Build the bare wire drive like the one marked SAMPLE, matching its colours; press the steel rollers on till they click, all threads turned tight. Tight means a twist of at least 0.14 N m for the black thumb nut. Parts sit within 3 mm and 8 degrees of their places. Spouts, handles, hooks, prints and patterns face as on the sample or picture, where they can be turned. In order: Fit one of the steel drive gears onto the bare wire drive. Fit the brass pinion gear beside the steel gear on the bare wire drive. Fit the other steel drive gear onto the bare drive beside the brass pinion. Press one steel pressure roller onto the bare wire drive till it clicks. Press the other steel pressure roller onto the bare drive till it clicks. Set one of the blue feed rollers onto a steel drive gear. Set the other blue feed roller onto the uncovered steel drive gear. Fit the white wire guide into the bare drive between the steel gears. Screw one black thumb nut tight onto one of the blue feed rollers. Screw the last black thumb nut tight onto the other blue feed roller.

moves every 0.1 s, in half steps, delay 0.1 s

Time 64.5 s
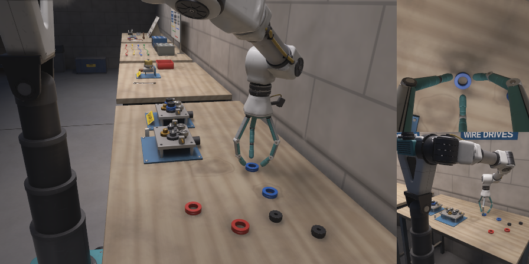C523 R542612458500600500496500400050t500469700i527516700m473516699e497495394

R499520501
hold
hold
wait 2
Rt500506500i496497500m504498500
hold
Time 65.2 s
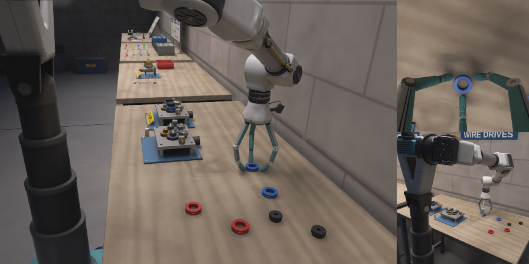C523 R542614458500600500496500400050t500469700i527516699m473516699e497497395

Rt500506500i496497500
Rt500506500i496498500m504498500
Rt500506500i496498500
Rt500501500i496498500m503498501
R497498500t500504499i495497499m504497499
Rt500509497i489494497m510494497
Rt500514495i484491494m516491494
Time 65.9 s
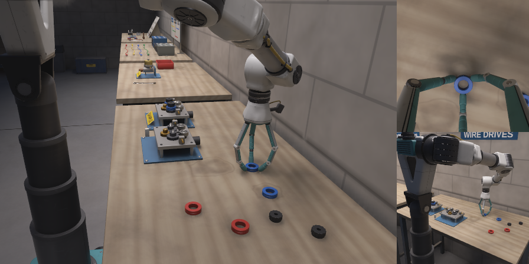C523 R542614458500600500496500400037t500477700i522512700m478513700e497497395

hold
R496490502m515490495
R497476503i485491495
R492450506
R481424512
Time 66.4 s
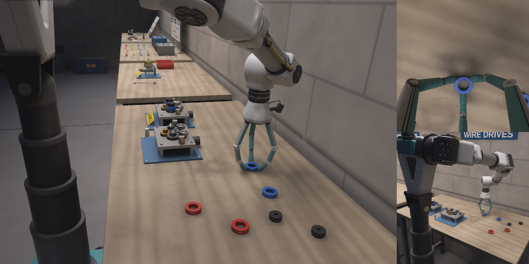C523 R542613458500600500496500400034t500478699i521512699m479513699e497495394

R460408526
R432410543
R406424560
R388442571e505450515
R378454575499502501500e505458530
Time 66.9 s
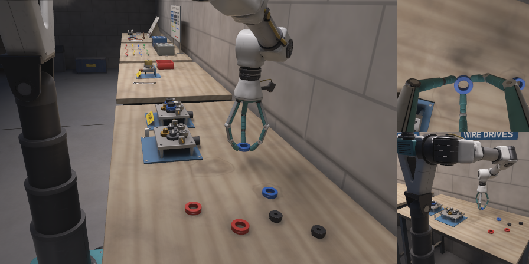C523 R531597465501600500496500400034t500478699i521512699m479513699e498483393

R374462577e506464544
R373466581
R374468580
R374468580
R373468578
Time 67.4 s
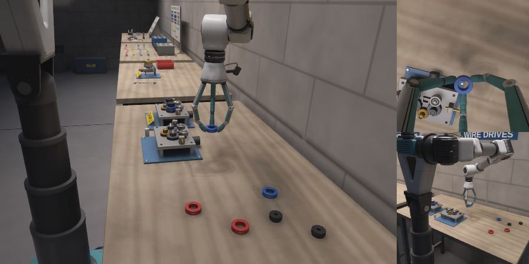C523 R507590480500600500496500400034t500478699i521512699m479513699e499477403

R374470580501502501500t500511498
R377480577
R391498568e493498578
R411520554e493512570
R439536536
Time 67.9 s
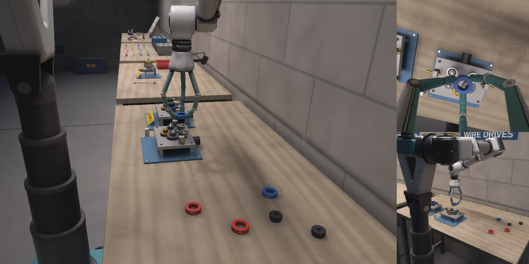C523 R484587495500600500495500400035t500478699i521512699m478513699e498475419

R465540520
R485532508
R494518503
hold
hold
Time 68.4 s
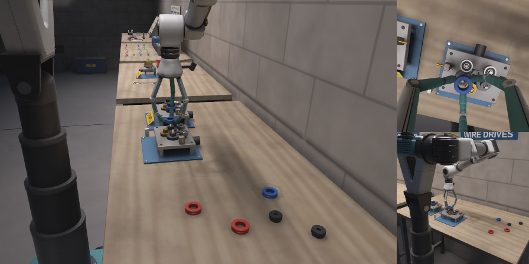C523 R478593498500600500495500400035t500478699i521512699m478513699e498479422

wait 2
R497500503
R499502504
R500506506
R500508506
R499510504
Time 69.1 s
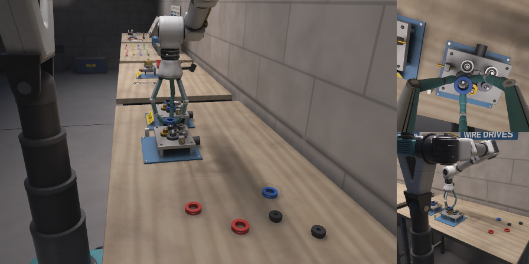C523 R478594499500600500495500400035t500478699i521512699m478513699e498480423

R499512501
R499512501
R499512501
R496512502
R496512502
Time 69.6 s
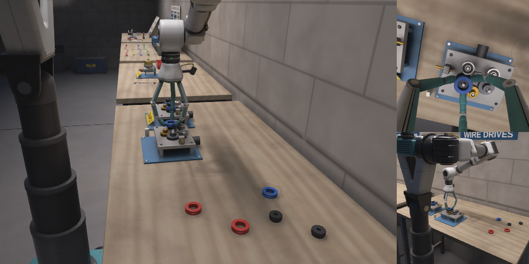C523 R478597499500600500495500400035t500478699i521512699m478513699e498481424

R497512500
R499512501
R499510501
hold
hold
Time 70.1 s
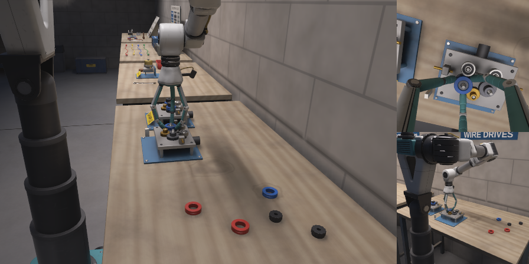C523 R478599499500600500495500400035t500478699i521512699m478513699e497483424

hold
Rt500506499i492495498m508495498
R499494501t500501500i500500501m500500501
R499482501t500499500i501501500m499500500
R499464499501500499500t500499500i501501500m499501500
R501440493512502487500t500498499i501501499m499501499
R508424480525506476500t500497500i502501500m498501500
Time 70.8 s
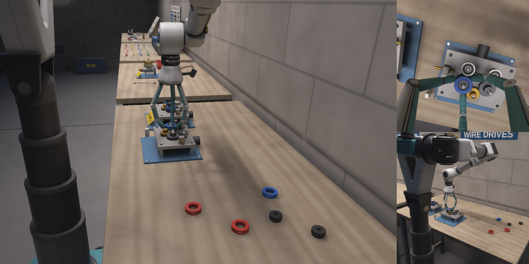C523 R478596499500600501495501400038t500476700i522513700m477514700e498480422

R527428454536510468500t500494500i504502500m496502500
R548446427540512463500t500495500m498501500
R566474406538516459500
R578496395534518458500
R584512392531520455500e490528367
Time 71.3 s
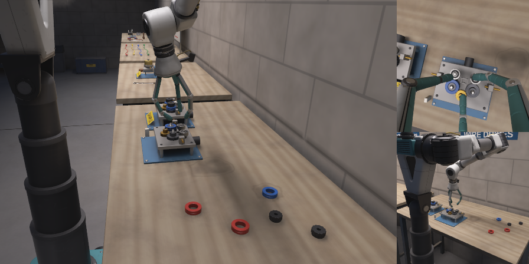C523 R489586488524594523490526404048t500470699i526515700m474515699e499469400

R587520392528522455500e484548370
R588522394523524458500e479552379
R591520396516526465500e476542393
R594520396505526477500
R598520397497526492500e473510412
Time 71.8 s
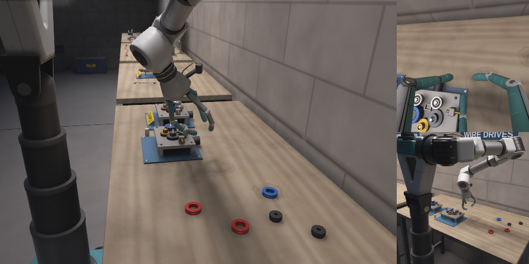C523 R509589467552579531485544412048t500470699i526515700m474515699e495477377

R601520397488526508500
R602518396484526523500e472488430
R605516396480524536500e474486440
R608512398482524546500e475502444
R608514401485522551500e485510464
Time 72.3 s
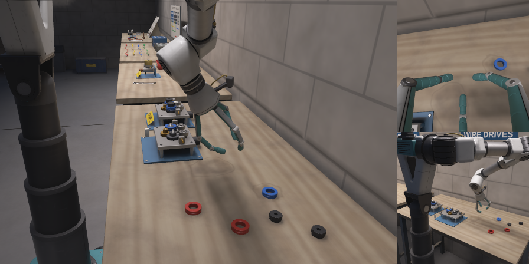C523 R529594444548587514465533412048t500470699i526515700m474515699e490475364

R607518406488520554500e494522486
R596526417491516554500e505540510
R580534435493512554500e512562528
R554536460495508547500e517568543
R530534479499504537500e517558546
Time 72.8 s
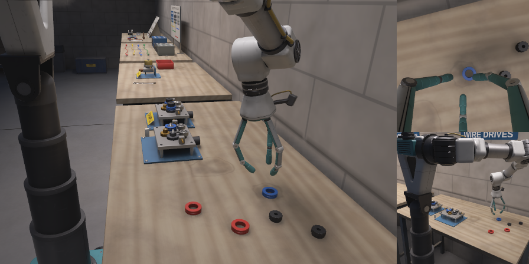C523 R546601425513599501447508416048t500470699i526515700m474515699e491483366

R514520494499500521500e511540532
R503510500500500511500
hold
hold
hold
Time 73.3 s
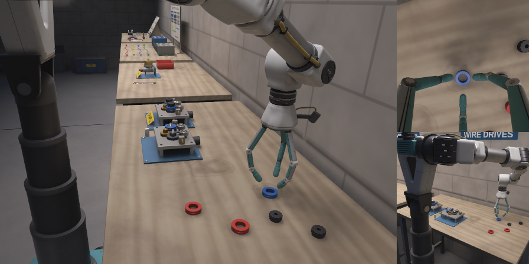C523 R548605424500600500445500416048t500470699i526515700m474515699e492488370

hold
R497508500t500499500i501501500m499500500
R497520500
R497536500
R499544501
R497542503
